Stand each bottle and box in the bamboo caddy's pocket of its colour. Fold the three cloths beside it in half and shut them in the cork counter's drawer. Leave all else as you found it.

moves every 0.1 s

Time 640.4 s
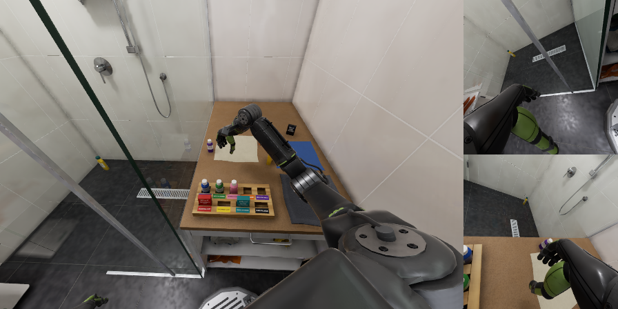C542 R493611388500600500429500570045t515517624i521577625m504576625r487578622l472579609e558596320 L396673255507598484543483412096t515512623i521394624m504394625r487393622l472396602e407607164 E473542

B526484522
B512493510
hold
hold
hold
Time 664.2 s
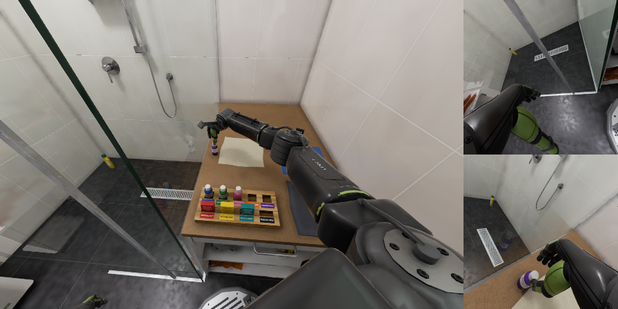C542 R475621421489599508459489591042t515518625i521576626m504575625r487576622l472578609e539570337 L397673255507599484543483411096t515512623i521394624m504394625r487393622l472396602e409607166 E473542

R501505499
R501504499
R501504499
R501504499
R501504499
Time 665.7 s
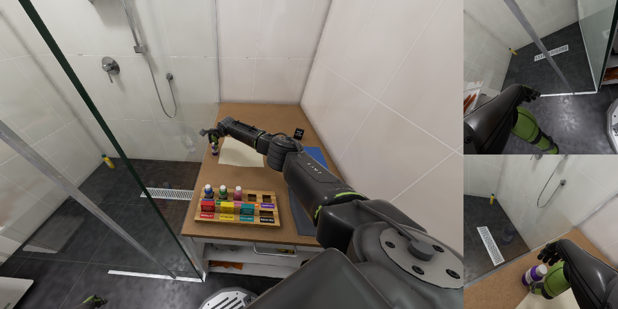C542 R475631421489599508459489591048t515516625i521578626m504579625r487579622l472581609e537574336 L397673255507599484543483411096t515512623i521394624m504394625r487393622l472396602e409607166 E473542

R501504499
R501505499
R501505499
R501504499
R502504499
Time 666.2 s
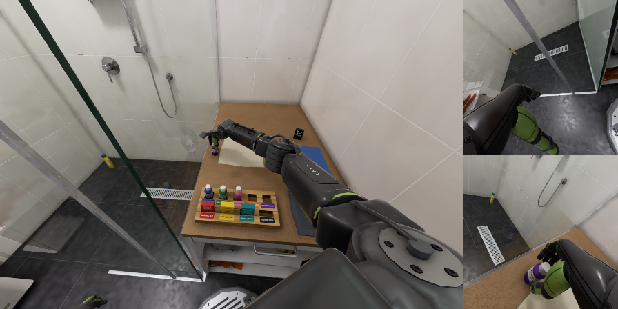C542 R475634421489599507459489591048t515516625i521578626m504579625r487579622l472581609e536575335 L397673255507599484543483411096t515512623i521394624m504394625r487393622l472396602e409607166 E473542

hold
R501500499
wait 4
R501498499
hold
hold
R501498499
hold
hold
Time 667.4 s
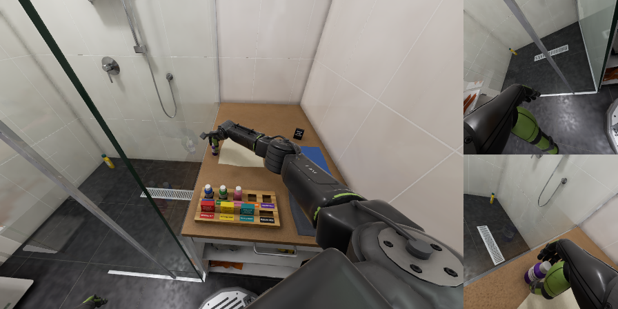C542 R475634421489599508459489591048t515516625i521578626m504579625r487579622l472581609e536576335 L397673255507599484543483411096t515512623i521394624m504394625r487393622l472396602e409607166 E473542

Rt500508500i500494500m500495500r500495500l500496500
hold
Ri500494499m500495500r500495500l501495500
Rt500506499i500493499m500495500r500495500l501495500
Rt500505500m500495500r500495500
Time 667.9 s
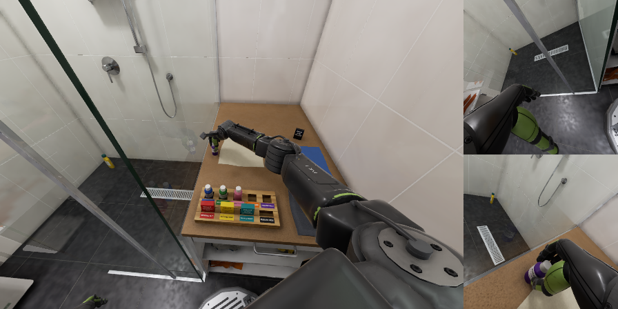C542 R475634421489599508459489591031t515525624i521569625m504572625r487572622l473574609e536576335 L397673255507599484543483411096t515512623i521394624m504394625r487393622l472396602e409607166 E473542

Ri500496500m500495500r500495500l500496500
Rt500499500i500502500m500495500r500495500l500496500
Rt500503499i499500500m499500500r500495500l500494500
R501499499t501509498i500498500m500500499
Rt501511497i500496499m500500499
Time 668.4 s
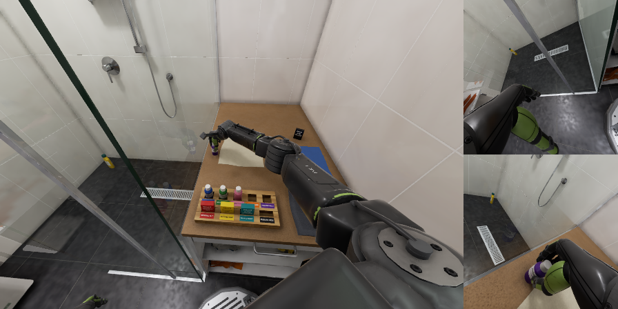C542 R475634421489599508459489591028t515527624i521569625m504570625r488565622l473567609e536576335 L397673255507599484543483411096t515512623i521394624m504394625r487393622l472396602e409607166 E473542

Rt500507498m500498499
Rt500506499m500496499
Rt500506499i500496499
hold
Rt500508498
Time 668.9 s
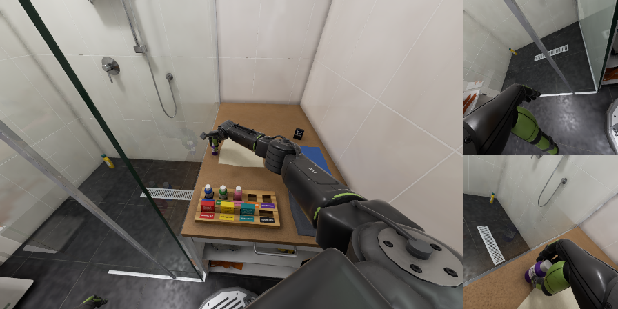C542 R475634421489599507459489591027t515527624i521568625m504570625r488565622l473567609e536576335 L397673255507599484543483411096t515512623i521394624m504394625r487393622l472396602e409607166 E473542

R501495499e501495502
R501488499i499496499
R501480499t500508498
R501474498
R505471496t500509498i500495499
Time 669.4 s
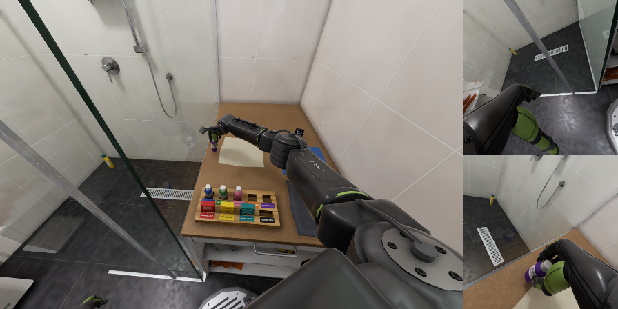C542 R475625420489599508459488591027t515527624i521568625m504570625r488565622l473567609e539572337 L397673255507599484543483411096t515512623i521394624m504394625r487393622l472396602e409607165 E473542

R510476490
R516482484t501510498
R520487480m501496499
R519490480e533494498
R514492484i500494499
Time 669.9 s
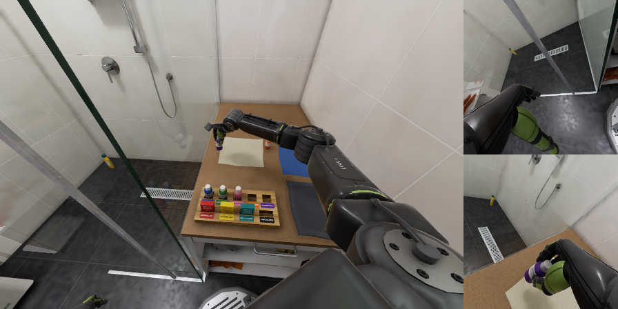C542 R483617412489599508459488591027t515527624i521568625m504570625r488565622l473567609e556568337 L396673255507599484543483411096t515512623i521394624m504394625r487393622l472396602e408606166 E473542

R509494490
hold
hold
hold
hold
hold
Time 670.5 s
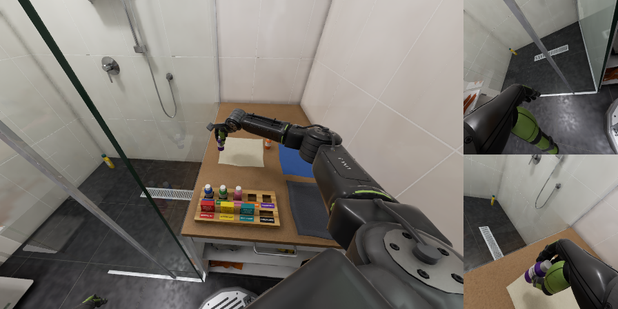C542 R485617410489599507459489591027t515527624i521568625m505570625r488565622l473567609e560567336 L396673255507599484543483411096t515512623i521394624m504394625r487393622l472396602e409607166 E473542

Re498512498
Re496521496
Re495523495
Re494521495
R500499499e493520495
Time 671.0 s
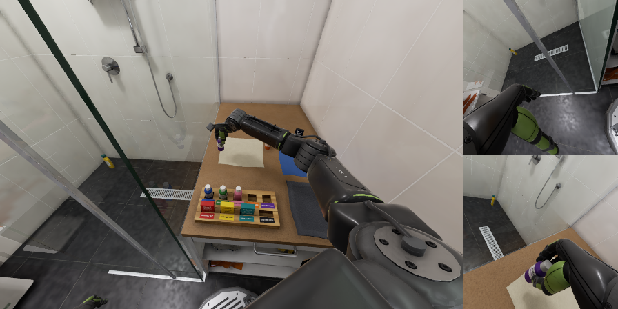C542 R485617410489599507459489591027t515527624i521568625m505570625r488565622l473567609e558577334 L396673255507599484543483411096t515512623i521394624m504394625r487393622l472396602e409607166 E473542

Re492520494
Re490520494
Re489519493
Re487519493
Re485519493
